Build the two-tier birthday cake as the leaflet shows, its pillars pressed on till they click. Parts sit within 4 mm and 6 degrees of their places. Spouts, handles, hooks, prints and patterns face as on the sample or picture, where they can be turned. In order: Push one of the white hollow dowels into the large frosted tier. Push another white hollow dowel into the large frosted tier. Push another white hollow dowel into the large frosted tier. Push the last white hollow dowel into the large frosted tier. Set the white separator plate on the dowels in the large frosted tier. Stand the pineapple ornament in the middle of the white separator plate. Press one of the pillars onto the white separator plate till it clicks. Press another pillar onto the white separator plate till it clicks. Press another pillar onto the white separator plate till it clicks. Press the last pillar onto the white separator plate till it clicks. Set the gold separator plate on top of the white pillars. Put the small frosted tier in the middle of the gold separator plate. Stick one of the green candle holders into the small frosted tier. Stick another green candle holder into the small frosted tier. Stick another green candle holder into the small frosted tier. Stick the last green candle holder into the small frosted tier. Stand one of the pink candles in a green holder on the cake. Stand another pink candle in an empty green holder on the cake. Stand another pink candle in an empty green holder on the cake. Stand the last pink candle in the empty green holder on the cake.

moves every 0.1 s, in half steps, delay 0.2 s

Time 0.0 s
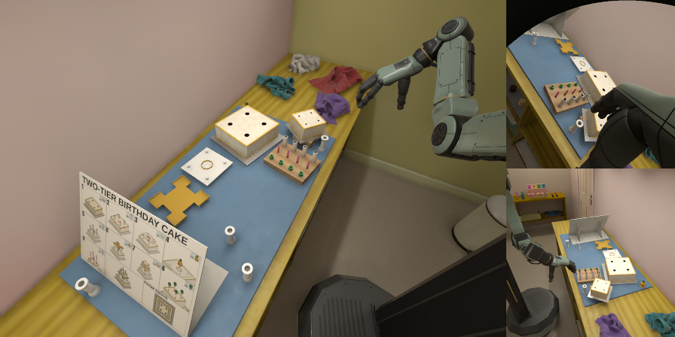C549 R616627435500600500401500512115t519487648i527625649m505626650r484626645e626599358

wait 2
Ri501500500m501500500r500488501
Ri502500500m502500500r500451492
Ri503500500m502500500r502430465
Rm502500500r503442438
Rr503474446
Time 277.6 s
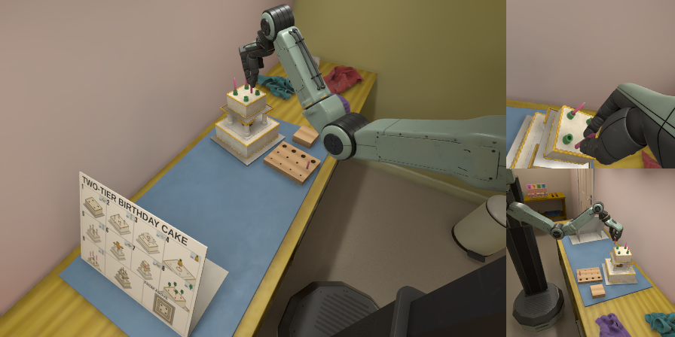C549 R499614452500600505457496590000t519545649i522566650m508554576r487551567e561603366

R495508504
hold
hold
hold
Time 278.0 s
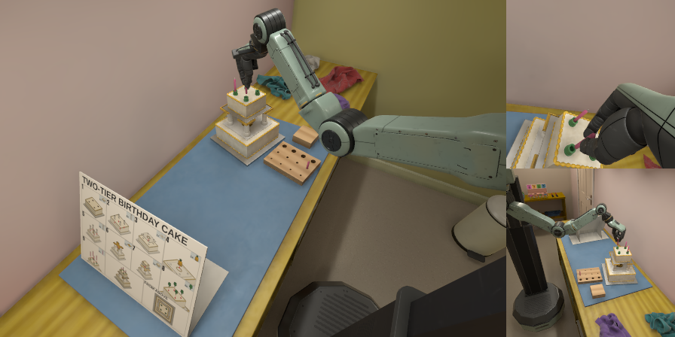C549 R495616455500600506457494590000t519545649i522566650m508554576r487551567e559601366

R502508499501500504500
R504516499502500506500
R504520499
R500518500
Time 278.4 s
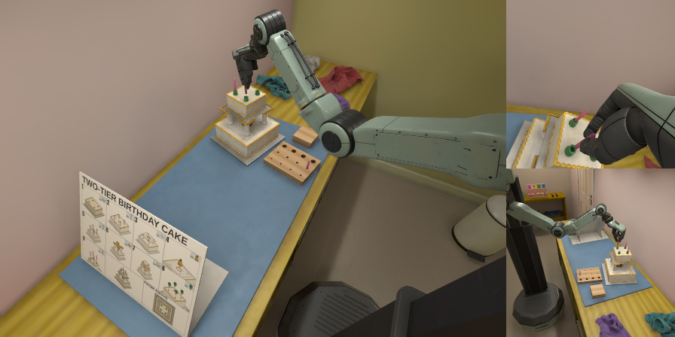C549 R495617454498600507457493590000t519545649i522566650m508554576r487551567e560602366

R500520500
R500520500
R500516500
R502514499
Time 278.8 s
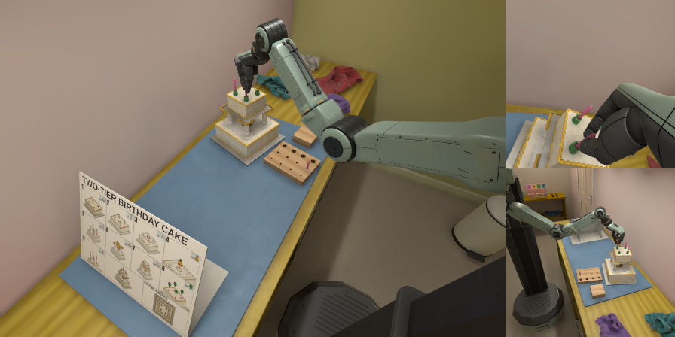C549 R495621454497600507457492590000t519545649i522566650m508554576r487551567e561605364

R500512500
R500512500
R500512500
R500514500
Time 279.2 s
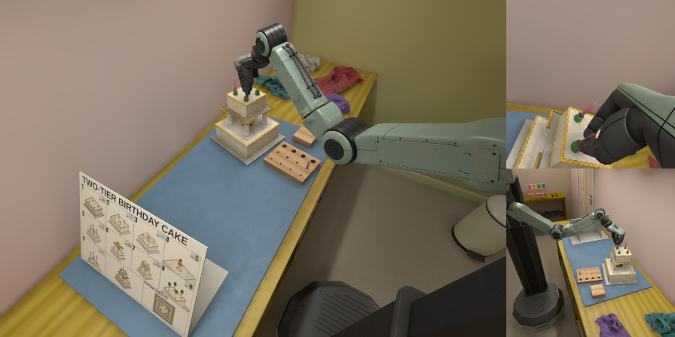C549 R495623454497600508457492590000t519545649i522566650m508554576r487551567e561606364

R500514500t503514495
R502516499
hold
hold
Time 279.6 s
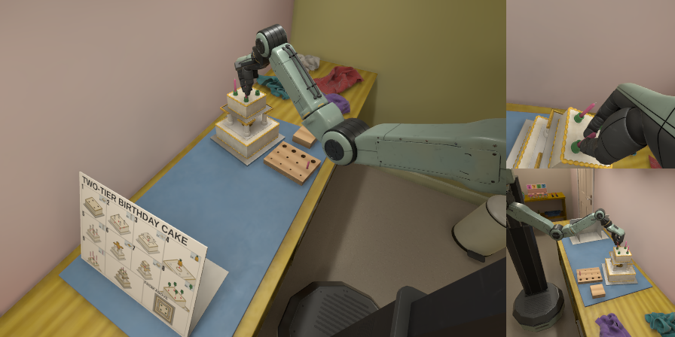C549 R495624454497600508457492590000t519546649i522567651m508554576r487551567e562607364

hold
R500510500t501506498i501493498
R500506500t500501500i500500501
R500504500t500499500i500501500
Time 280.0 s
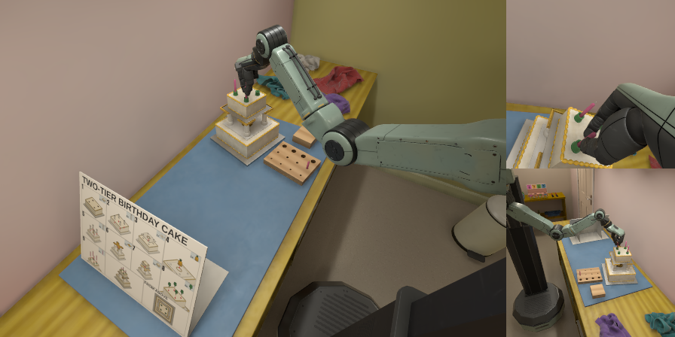C549 R495624454497600508457491590000t519546648i522567651m508554576r487551567e562607364

R500498500
R500492500t500499500i500500499
R502488499t500499500i500501500
R502476499t500495499i499505499m500500501r500500501
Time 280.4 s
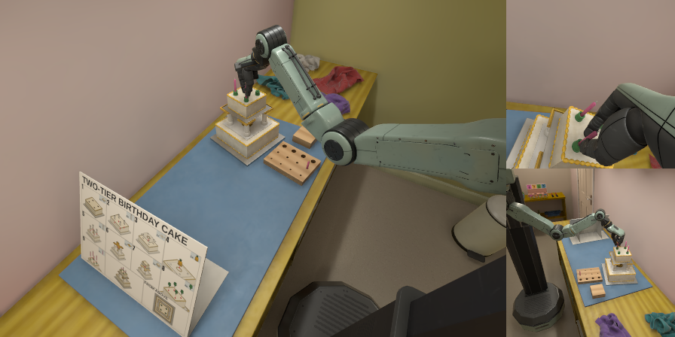C549 R495625454497600507457492590000t519544649i522569651m508554576r487551567e562607364

R500462500t501493500i499508499m500500502r500498506
R501450497i499506499m500499509r500499506
R507446495i500503500m500499506r500499507
R524454485498500501500m499499508r500499506
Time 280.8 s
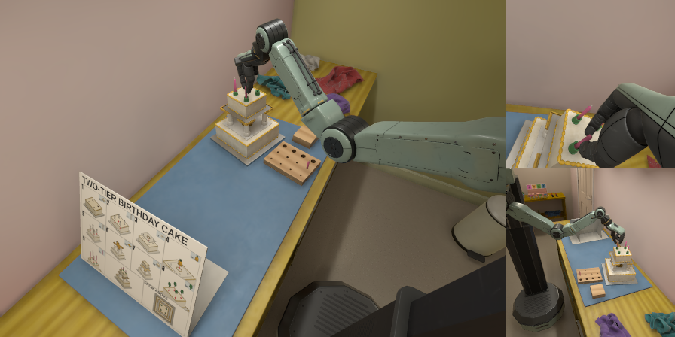C549 R495619454497600507457492590005t519540648i521573650m508554577r487551569e561605365

R543466472i500499500m499500506r500499505
R565488457497500499500m500500506r500499503
R579506448
R584524444r500500501
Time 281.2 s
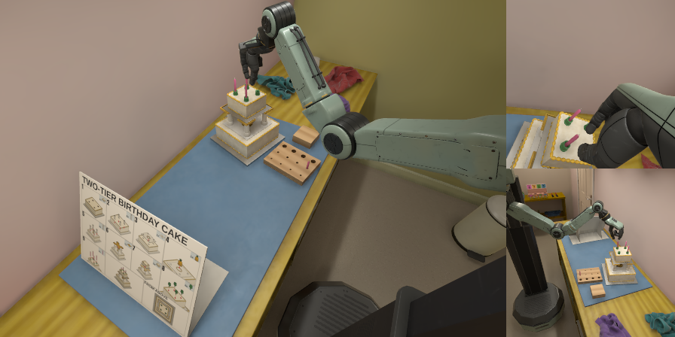C549 R500610451496600507457492590008t520537649i521576650m508552586r487549578e562604366

R582538444
R577550448497500497500
R573558450
R571564450
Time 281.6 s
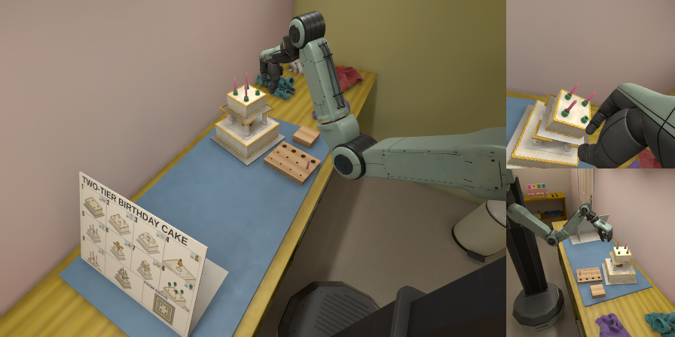C549 R516612441496600507457492590008t520537649i521576650m508552589r487549579e571619359

R570570453
R565574457
R562578460497500499500
R556580462
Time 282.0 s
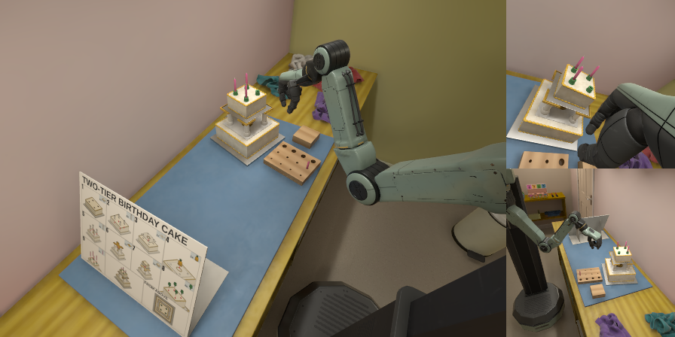C549 R533627429497600506457493590008t520537649i521576650m508552590r487549580e583633348

R553584464497500499500
R547588466
R545588471
R540588475
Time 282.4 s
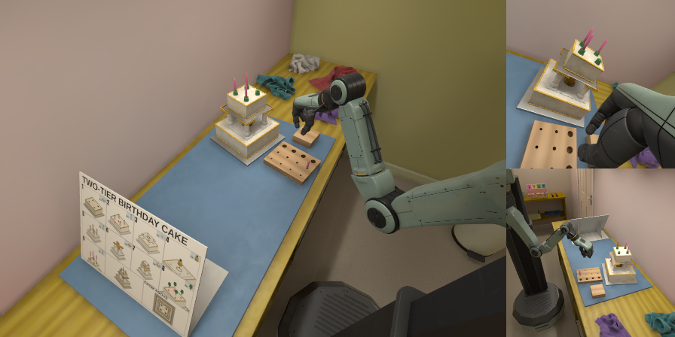C549 R546645420498600505457494590008t520537649i521576650m508552590r487549580e595643333

R532586478
R524570483497500499500
R516552490
R509534495
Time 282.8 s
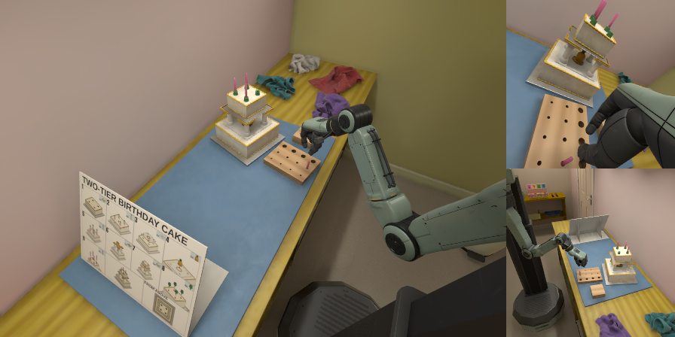C549 R555664414498600505457495590008t520537649i521576650m508552590r487549580e604649318

R505520496
R502508499
hold
hold
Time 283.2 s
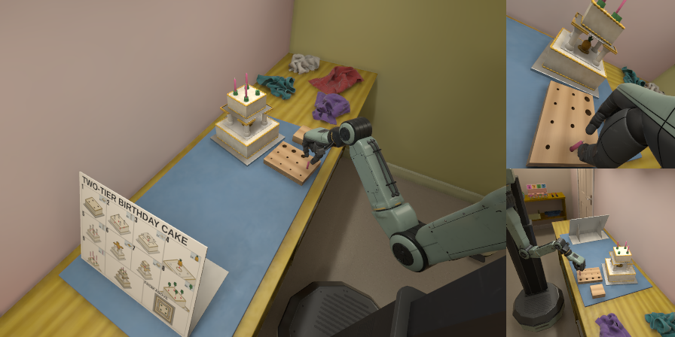C549 R557672413498600504457496590008t520537649i521576650m508552590r487549580e606650313

hold
hold
R499512498
R497526499
R498534501
